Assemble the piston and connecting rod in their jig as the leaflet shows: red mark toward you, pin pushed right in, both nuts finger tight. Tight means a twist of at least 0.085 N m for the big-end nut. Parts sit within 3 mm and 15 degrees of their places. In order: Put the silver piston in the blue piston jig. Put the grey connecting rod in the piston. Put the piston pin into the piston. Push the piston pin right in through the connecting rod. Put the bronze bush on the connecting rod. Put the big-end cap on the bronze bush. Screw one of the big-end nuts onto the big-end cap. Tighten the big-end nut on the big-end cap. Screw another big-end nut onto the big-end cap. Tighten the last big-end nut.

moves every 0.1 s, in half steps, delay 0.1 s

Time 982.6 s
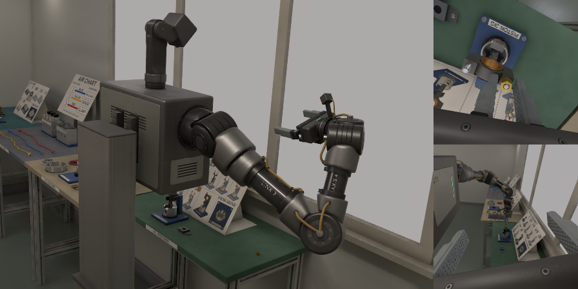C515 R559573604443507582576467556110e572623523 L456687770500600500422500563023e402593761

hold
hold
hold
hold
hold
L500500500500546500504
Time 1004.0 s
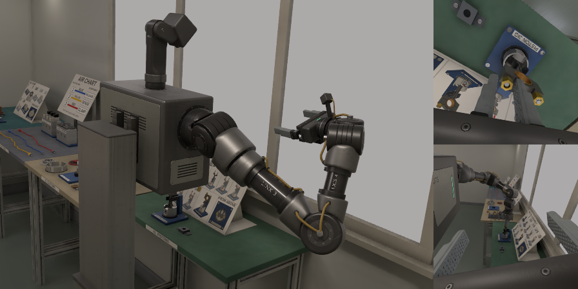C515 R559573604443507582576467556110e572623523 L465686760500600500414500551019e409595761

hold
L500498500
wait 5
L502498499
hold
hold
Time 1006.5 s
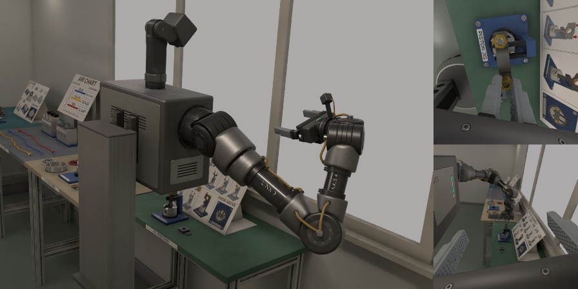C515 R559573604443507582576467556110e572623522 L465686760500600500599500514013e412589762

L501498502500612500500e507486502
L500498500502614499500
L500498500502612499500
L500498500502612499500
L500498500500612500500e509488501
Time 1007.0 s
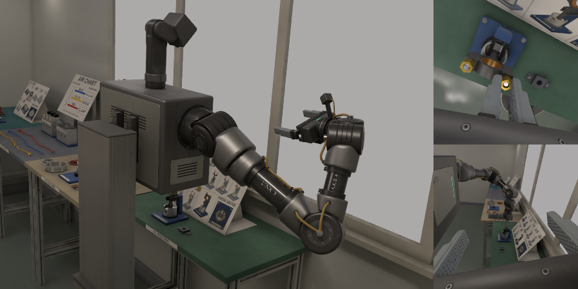C515 R559573604443507582576467556110e572623522 L465686760500600500566500425013e413587763

L500498500500612500500
L500498500500614500500
L500498500500614500500
L500498500502612499500e509484501
L500498500502612499500
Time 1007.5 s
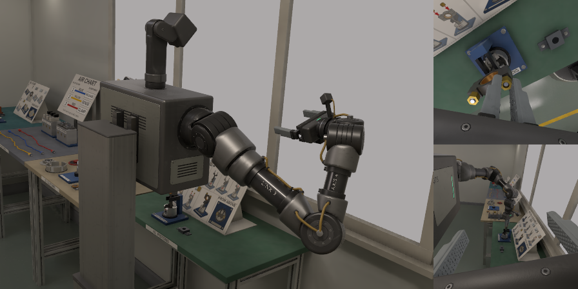C515 R559573604443507582576467556110e572623523 L465687760500600500474500403013e415584763

L500498500500614500500
L500498500500612500500
L500498500500612500500
L500498500500606500510e506486500
L500498500500568500500
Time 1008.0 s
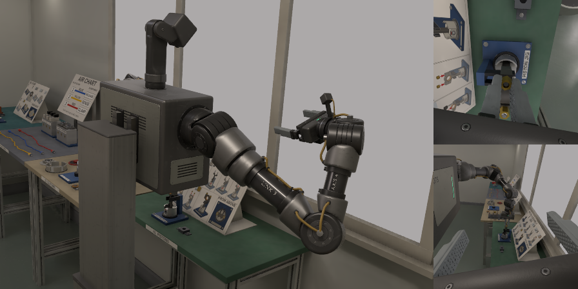C515 R559573604443507582576467556110e572623522 L465687760500600500405500468013e416581763

L500498500502530499500
hold
L500500500500492500500
L500500500500452500500
L500500500500410500500
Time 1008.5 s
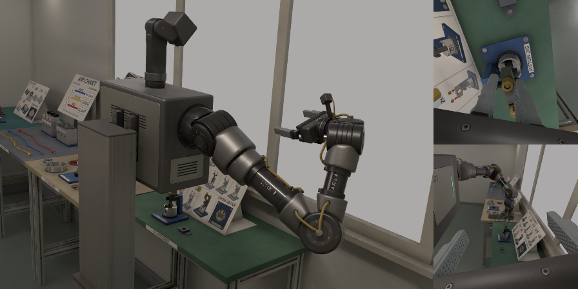C515 R559573604443507582576467556110e572623522 L466686760500600500405500468023e416581763

L498500499500386500500
L498500501500382500500e494508500
L498500501500380500500
L500498500500382500500
L500500500500380500500
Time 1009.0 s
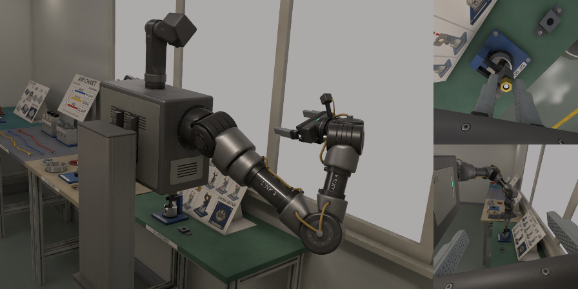C515 R559573604443507582576467556110e572623522 L465686760500600500478500403023e414584763

L500500500500382500500
L500500500500382500500e496508499
L500500500500382500500
L500500500500380500500
L500500500500380500500
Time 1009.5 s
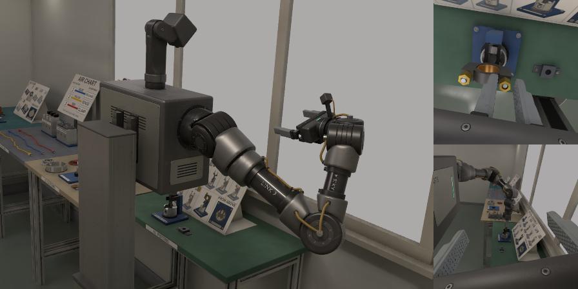C515 R559573604443507582576467556110e572623522 L465686760500600500573500432023e412587763

L500500500500382500500e502506499
L499500498501380502500
L500498500500380500500
L500500500500382500500
L498500501500380500500
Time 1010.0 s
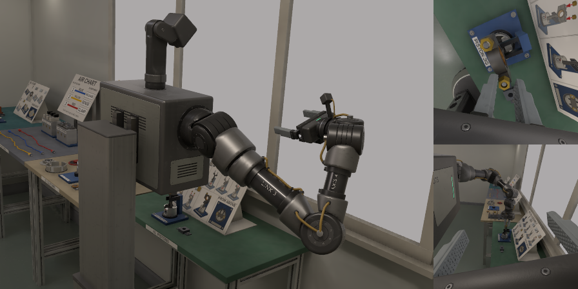C515 R559573604443507582576467556110e572623523 L465686760500600500598500519023e412589763

L500500500500382500500e498508499
L500500500500382500500
L500500500500382500500
L500500500500382500500
L500500500500380500500e502504499
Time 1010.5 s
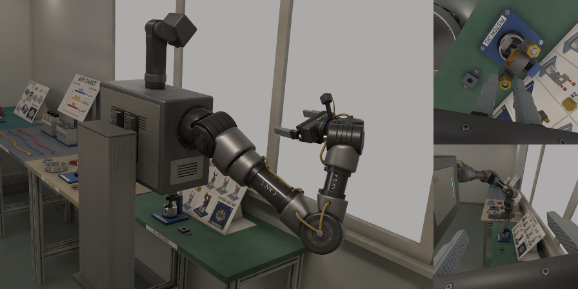C515 R559573604443507582576467556110e572623522 L465686760500600500523500597023e410592762

L500500500500382500500
L500500500500384500500
L500500500500404500500
L500500500500430500500
L500500500500460500500
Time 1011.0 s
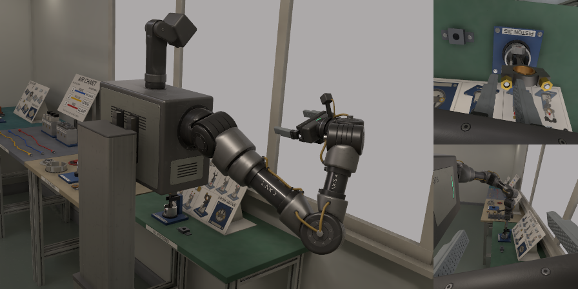C515 R559573604443507582576467556110e572623523 L465686760500600500439500579023e410594762

hold
hold
L499500498500502500477
hold
hold
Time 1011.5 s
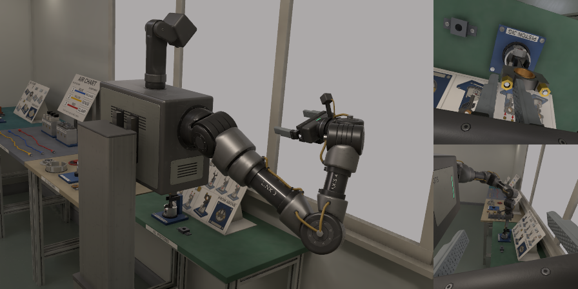C515 R559573604443507582576467556110e572623523 L465686760500600500434500575013e410594762

hold
hold
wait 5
L500500500500544500500
L500502500500588500500
L498502501500612500500e505486503
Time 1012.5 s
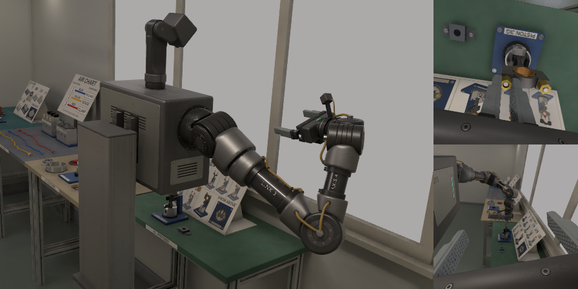C515 R559573604443507582576467556110e572623523 L465686760500600500458500591013e410594762

L498502501500616500500
L501502502500614500500
L501502502501616502500
L501502502501614502500
L499502502500616500500
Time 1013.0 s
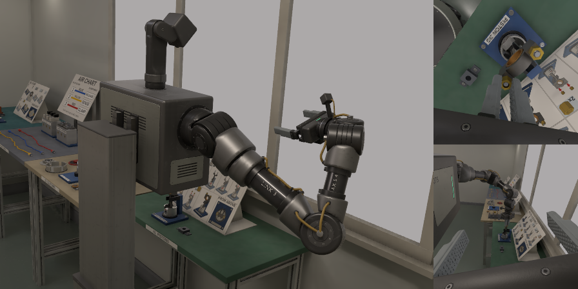C515 R559573604443507582576467556110e572623523 L465686760500600500546500589013e411591762

L499502502500614500500e501488502
L499502502502614499500
L501502502502614499500
L501502502500614500500e507486502
L501502502500616500500
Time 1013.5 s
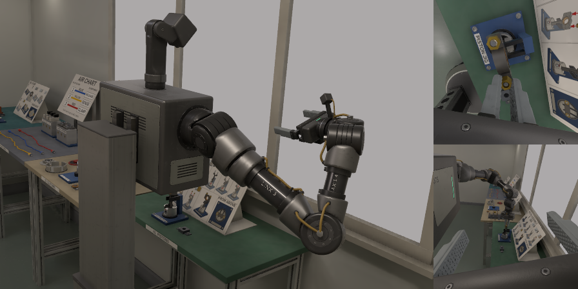C515 R559573604443507582576467556110e572623523 L465686760500600500600500499013e412589763

L501502502500616500500
L501502502502614499500
L499502502501614498500
L498502501499614498500e502488501
L500502500500614500500
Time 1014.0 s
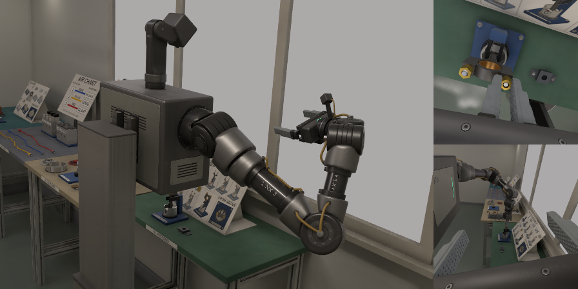C515 R559573604443507582576467556110e572623523 L465686760500600500552500415013e413586763

L501502502500614500500
L501502502500614500500
L501502502500616500500
L500500500502616499500e511488501
L500500500502614499500
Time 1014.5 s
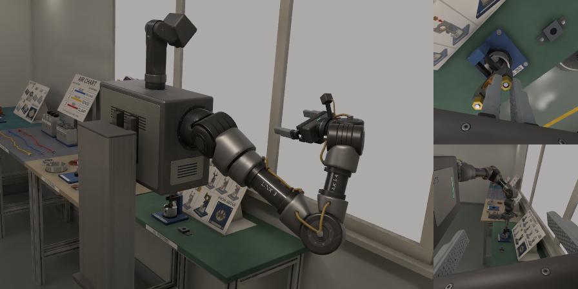C515 R559573604443507582576467556110e572623523 L465687760500600500456500410013e415584763

L501500502500614500500
L501500502500614500500e511486501
L501500502500606500510
L500500500500570500500
hold
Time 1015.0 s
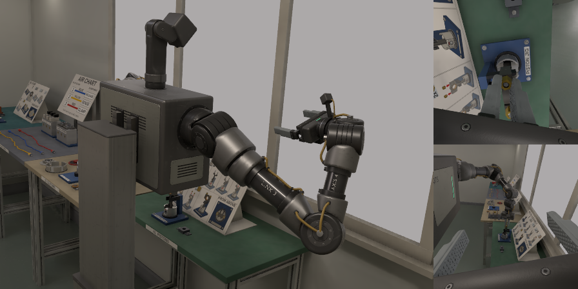C515 R559573604443507582576467556110e572623523 L465687760500600500403499474013e416581763

hold
L500500500502492499500
L500500500502454499500
L500500500500412500500
L500500500500388500500
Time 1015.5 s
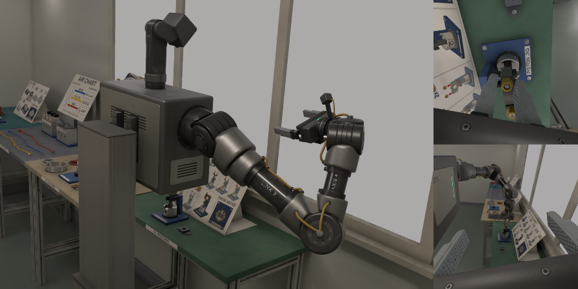C515 R559573604443507582576467556110e572623523 L466687760500600500413500451023e416582763

L498502501500382500500e496512499
L498500501500378500500
L500500500500380500500
L500500500502382499500
L500500500502382499500e496508499
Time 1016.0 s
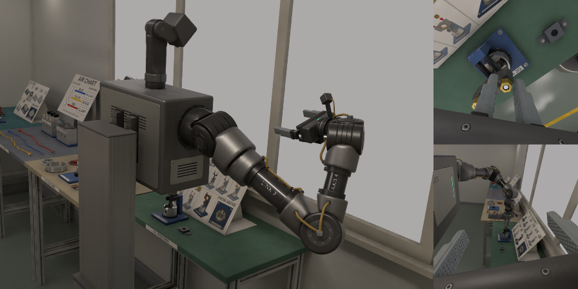C515 R559573604443507582576467556110e572623522 L465687760500600500498500400023e414585763

L500500500500382500500
L500500500500380500500
L500500500500380500500
L500500500500380500500
L499500498500382500500e496506499
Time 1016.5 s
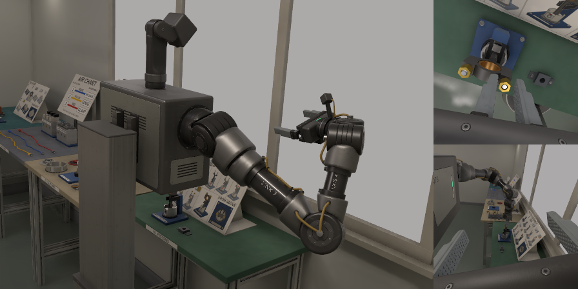C515 R559573604443507582576467556110e572623523 L465687760500600500586500449023e412588763

L498500501500382500500
L500500500500382500500
L500500500500380500500
L500500500500382500500
L500500500501382502500e502506499
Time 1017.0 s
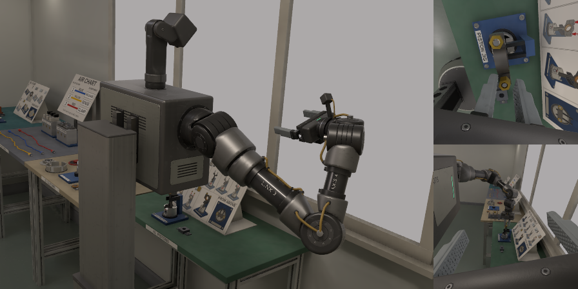C515 R559573604443507582576467556110e572623523 L465687760500600500587500549023e411591762

L500500500501382502500
L500500500500382500500
L500500500500380500500
L500500500500380500500e498506499
L500500500500382500500
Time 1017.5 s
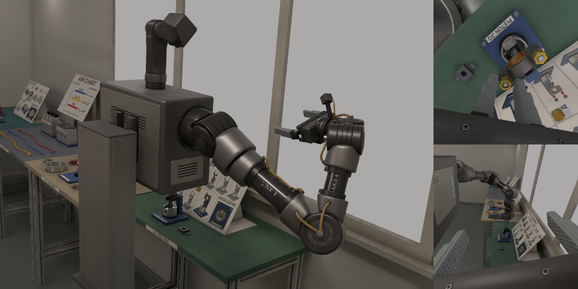C515 R559573604443507582576467556110e572623522 L465687760500600500502500600023e411593762

L500500500500384500500
L499500498500404500500
L500498500500430500500
L500500500500460500500
L500500500
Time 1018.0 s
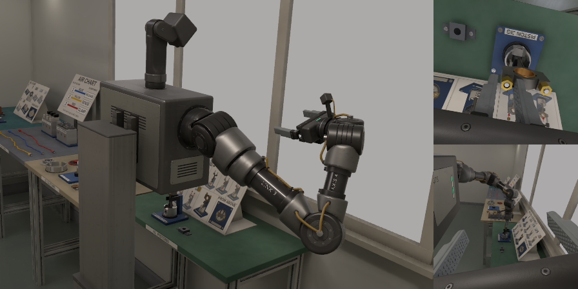C515 R559573604443507582576467556110e572623522 L465687760500600500434500575023e410595761

L500500500500498500500
L500500500500500500477
hold
L499498498
hold
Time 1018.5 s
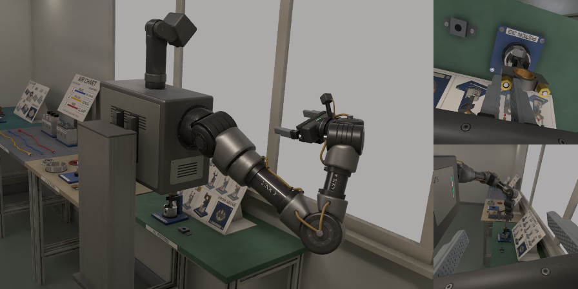C515 R559573604443507582576467556110e572623522 L465687760500600500433500575013e410595761

L500498500
hold
hold
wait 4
L502496499
hold
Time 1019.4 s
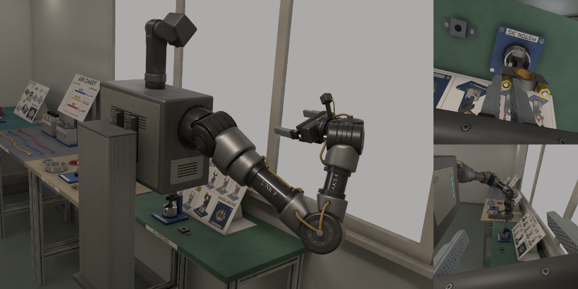C515 R559573604443507582576467556110e572623523 L465687760500600500434500575013e410595761

hold
L499498498500544500500e501490502
L499498498500590500500
L499498498500614500500
L500498500500614500500
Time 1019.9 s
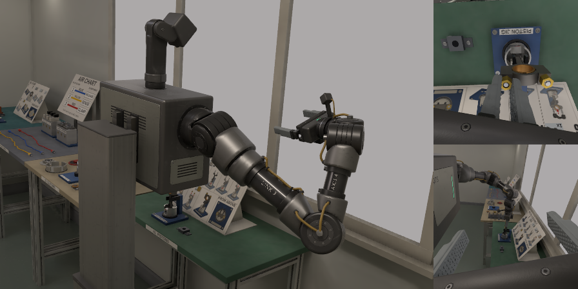C515 R559573604443507582576467556110e572623523 L465687760500600500477500597013e410593762

L500498500500614500500e505486503
L500498500500614500500
L500498500500614500500
L500498500500614500500
L500498500502614499500
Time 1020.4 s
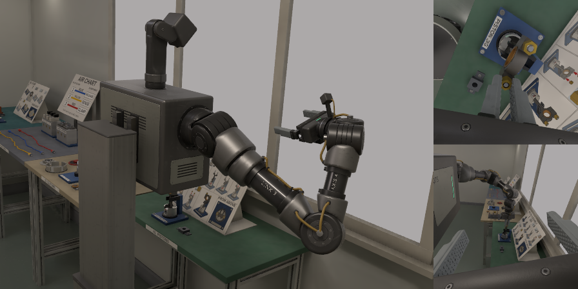C515 R559573604443507582576467556110e572623523 L466687760500600499570501572013e412591762

L500498500502614499500e501488502
L498498501502614499500
L500498500500616500500
L500498500500616500500e507486502
L501498502500614500500
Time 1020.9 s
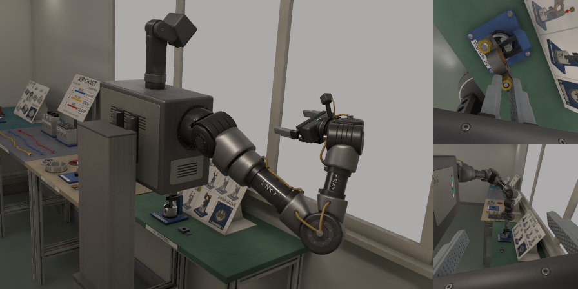C515 R559573604443507582576467556110e572623523 L465687760500600500598500479013e413588763

L500498500500614500500
L500498500500614500500
L500498500501614498500e502486501
L500498500499614498500
L500498500500616500500
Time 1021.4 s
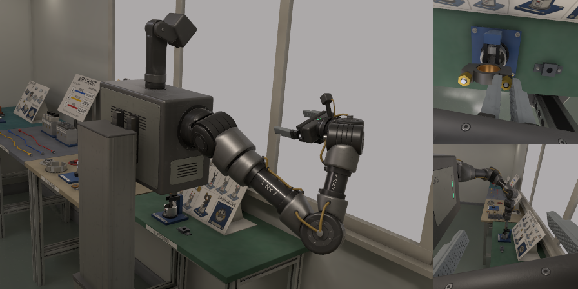C515 R559573604443507582576467556110e572623523 L465687760500600500535500406013e414586763

L500498500502616499500
L500498500502614499500
L500498500500614500500e509482501
L500498500500616500500
L500496500500614500500
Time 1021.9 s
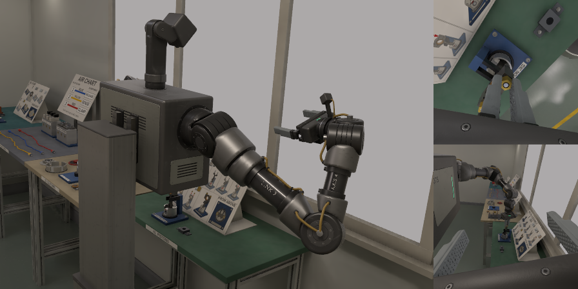C515 R559573604443507582576467556110e572623523 L465687760500600500439500421013e415583763

L500498500500614500500
L502498499500608500510
L500498500502570499500
L500496500502528499500
hold
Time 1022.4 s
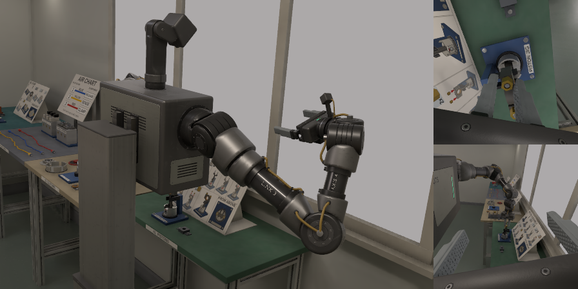C515 R559573604443507582576467556110e572623523 L465687760500600500402500480023e416581763

L500500500500492500500
L500502500500452500500
L500500500500410500500e500506500
L498500501500386500500
L499500498500382500500
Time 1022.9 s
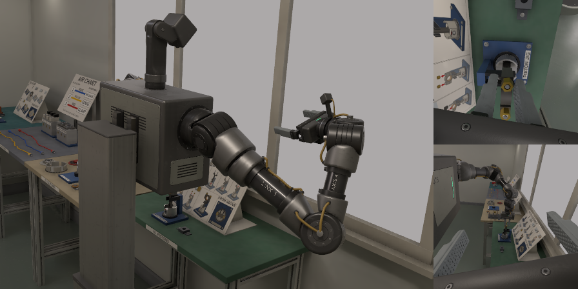C515 R559573604443507582576467556110e572623523 L466687760500600500425500434023e416582763

L499500498500382500500
L500500500500380500500
L498500501500380500500e496506499
L498500501500380500500
L500500500500382500500
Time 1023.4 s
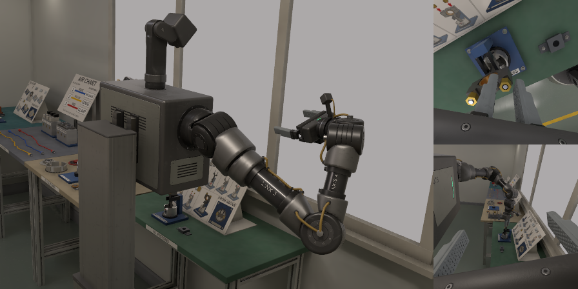C515 R559573604443507582576467556110e572623523 L465687760500600500519500402023e414585763

L500500500500382500500
L500500500500382500500
L500500500500380500500
L500500500500380500500e496506499
L500500500501380502500
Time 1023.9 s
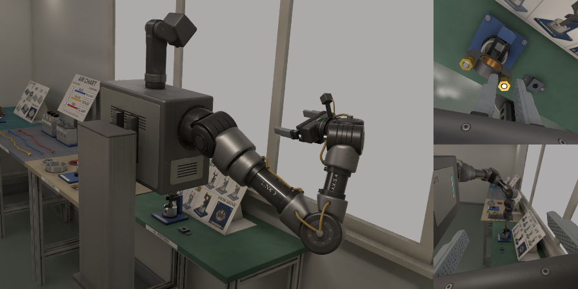C515 R559573604443507582576467556110e572623523 L465687760500600500595500467023e412588763

L500500500501382502500
L500500500500380500500
L500500500500382500500
L500500500500380500500e498508499
L500500500500380500500
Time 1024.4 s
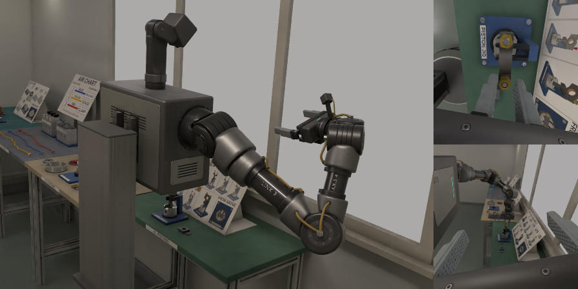C515 R559573604443507582576467556110e572623523 L465687760500600500575500566023e411591762

L500500500500382500500
L499500498500382500500
L500498500500380500500e502504499
L498500501500382500500
L500500500500386500500
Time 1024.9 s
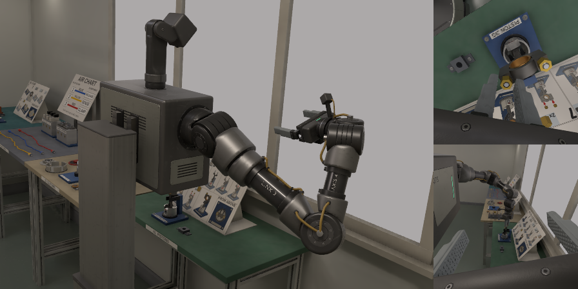C515 R559573604443507582576467556110e572623523 L466687760500600500482500598023e410593762

L499500498500402500500
L502498499500428500500
L500500500500460500500
hold
hold
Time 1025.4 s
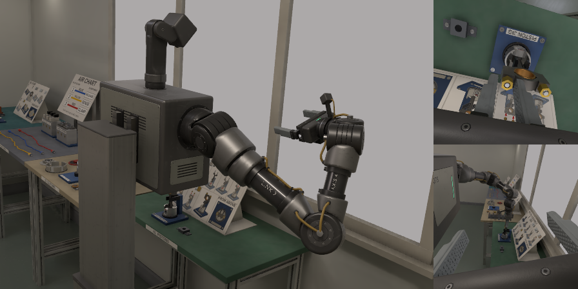C515 R559573604443507582576467556110e572623523 L465687760500600500433500575023e410595761

L500500500500500500477
hold
L500498500
hold
hold
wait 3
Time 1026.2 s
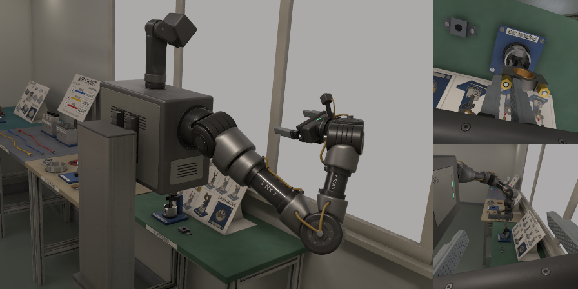C515 R559573604443507582576467556110e572623523 L465687760500600500433500575013e410595762

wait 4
L500502500
hold
hold
L500502500500546500500
L500502500500590500500e501490502
L498502501500612500500
L498502501500614500500
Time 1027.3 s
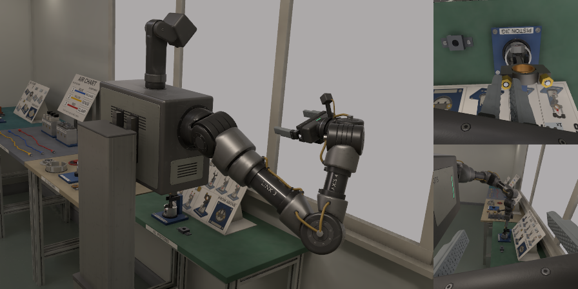C515 R559573604443507582576467556110e572623523 L465687760500600500477500597013e410593762

L498502501500614500500
L499502502500616500500e507488502
L499502502501614502500
L501502502501614502500
L501504502500614500500
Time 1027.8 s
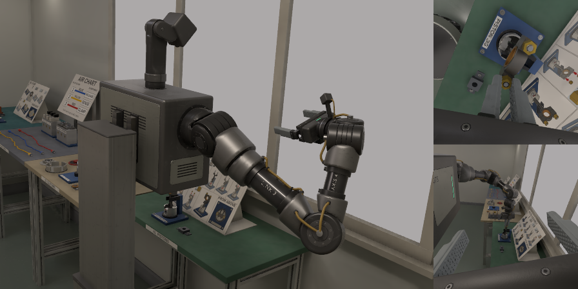C515 R559573604443507582576467556110e572623522 L465687760500600500570500572013e411591762

L499504502500616500500
L499504502501614498500e501488502
L499504502501614498500
L499502502500614500500
L501502502500616500500
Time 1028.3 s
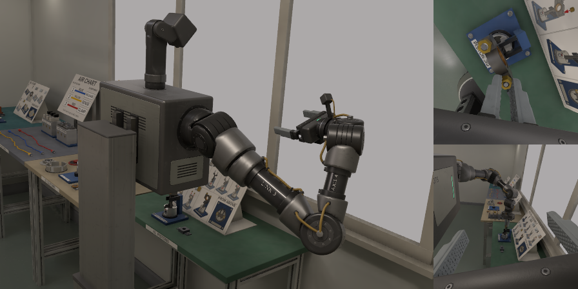C515 R559573604443507582576467556110e572623523 L465687760500600500598500479013e412588763

L501502502500614500500e509490501
L501502502502614499500
L501502502502614499500
L500502500499616498500e502486501
L501502502500616500500
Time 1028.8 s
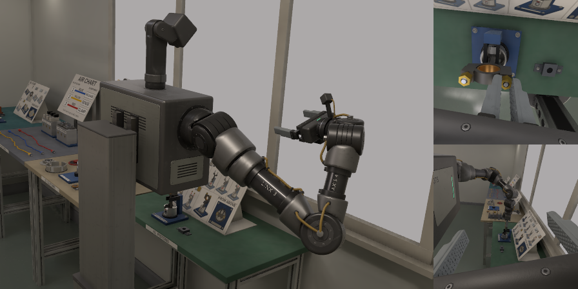C515 R559573604443507582576467556110e572623523 L465687760500600500535500406013e414586763

L501502502500616500500
L501502502500614500500
L500502500500614500500
L500502500500614500500e504486501
L500502500500614500500
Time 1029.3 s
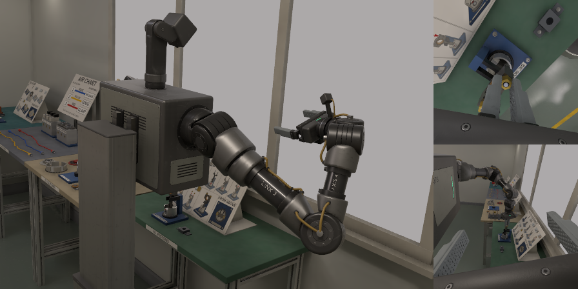C515 R559573604443507582576467556110e572623523 L465687760500600500440500420013e415583763

L500502500500616500500
L500502500500608500510
L500502500500570500500
hold
hold
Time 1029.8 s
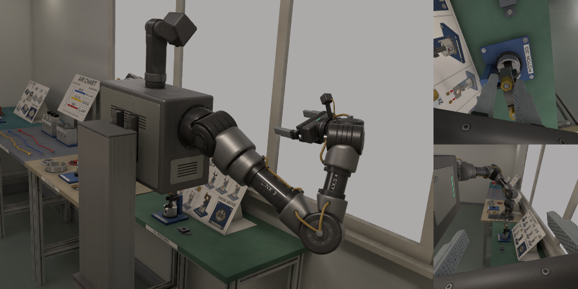C515 R559573604443507582576467556110e572623522 L465687760500600500402500480023e416581763

L500500500500492500500e504492501
L500498500500454500500
L500498500500412500500
L500500500502386499500
L498502501502380499500
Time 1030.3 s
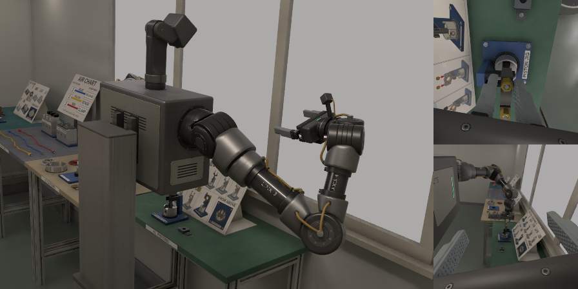C515 R559573604443507582576467556110e572623523 L465687760500600500425500434023e416582763

L500500500500382500500
L500500500500382500500e496508499
L500500500500382500500
L500500500500382500500
L500500500500382500500
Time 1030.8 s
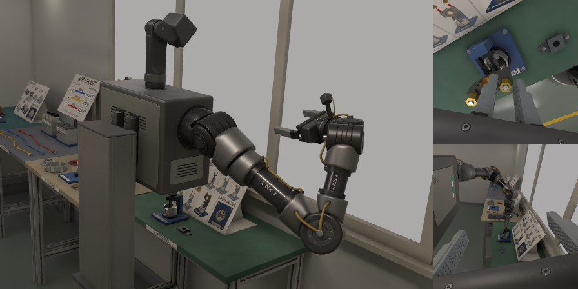C515 R559573604443507582576467556110e572623523 L465687760500600500519500402023e414586763

L500500500502382499500
L498500501500380500500e496506499
L500500500500380500500
L500500500500382500500
L499500498500382500500
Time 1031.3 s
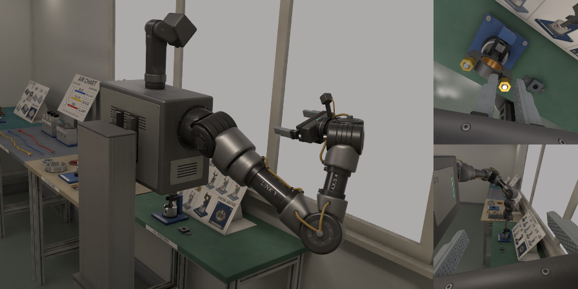C515 R559573604443507582576467556110e572623523 L465687760500600500594500467023e412588763

L500500500500380500500
L500500500500380500500e498508499
L498500501500382500500
L500500500500382500500
L500500500500380500500
